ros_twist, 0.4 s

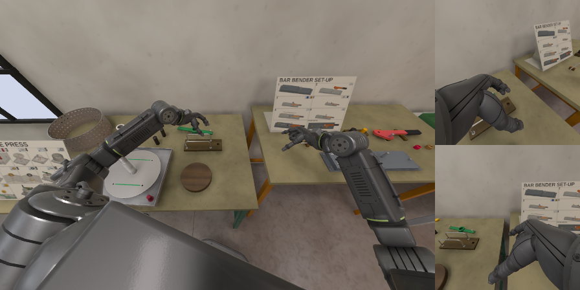R 571 -86 314, -10 65 -75, 99 11 -4, 56, tips 13 -7 104, 13 86 105, 6 37 62, -9 34 55, -18 33 50. L 538 252 287, 2 -59 -81, -98 -16 8, 61, tips 13 -4 105, 20 -75 106, 5 -79 105, -8 -33 56, -18 -32 50. Base. Head 21 52. Camera 124 29 759, 58 22 -78, 36 -93 0

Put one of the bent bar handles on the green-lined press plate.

right_twist: {linear: {x: 0.010, y: -0.216, z: 0.057}, angular: {x: 0.18, y: -0.06, z: -0.30}}
right_gripper: {position: 0.055}
right_thumb: {thumb_x: 0.000, thumb_y: 0.000, thumb_z: 0.000}
right_index: {index_x: 0.000, index_y: 0.000, index_z: 0.000}
right_middle: {middle_x: 0.000, middle_y: 0.000, middle_z: 0.000}
right_ring: {ring_x: 0.000, ring_y: 0.000, ring_z: 0.000}
right_little: {little_x: 0.000, little_y: 0.000, little_z: 0.000}
left_twist: {linear: {x: 0.068, y: 0.090, z: -0.145}, angular: {x: 0.52, y: 0.36, z: 0.09}}
left_gripper: {position: 0.028}
left_thumb: {thumb_x: -0.001, thumb_y: -0.042, thumb_z: 0.001}
left_index: {index_x: 0.000, index_y: 0.033, index_z: 0.000}
left_middle: {middle_x: 0.000, middle_y: 0.039, middle_z: 0.000}
left_ring: {ring_x: 0.000, ring_y: 0.000, ring_z: 0.000}
left_little: {little_x: 0.000, little_y: 0.000, little_z: 0.000}
cmd_vel: {linear: {x: 0.000, y: 0.000}, angular: {z: 0.000}}
head: {pan: 0.00, tilt: 0.00}
